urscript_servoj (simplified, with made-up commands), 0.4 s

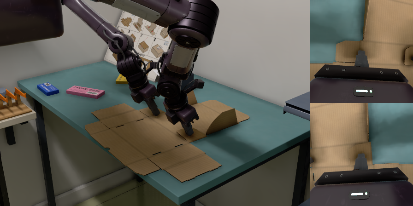R joints 64 26 -112 81 -30 -34 134, 515 -84 23, 42 9 -90, 0 -100 -10, 0. L joints 61 31 -109 81 -27 -33 128, 517 110 18, 43 -10 -90, -1 -99 10, 0. Torso joints 856. Base. Camera -221 -1006 635, 50 77 -40, 83 -56 -2
right: servoj([1.1087, 0.4558, -1.9477, 1.4055, -0.5289, -0.5859, 2.3429])
right: rq_move(255)
left: servoj([1.0620, 0.5388, -1.8988, 1.4182, -0.4753, -0.5702, 2.2288])
left: rq_move(255)
set_torso([0.856])
set_base([0.000, 0.000, 0.0000])

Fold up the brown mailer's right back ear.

right: servoj([1.1278, 0.4751, -1.9168, 1.4520, -0.5794, -0.5996, 2.3606])
right: rq_move(254)
left: servoj([1.0526, 0.5256, -1.9040, 1.3917, -0.4650, -0.5567, 2.2219])
left: rq_move(252)
set_base([0.000, 0.000, -0.0004])
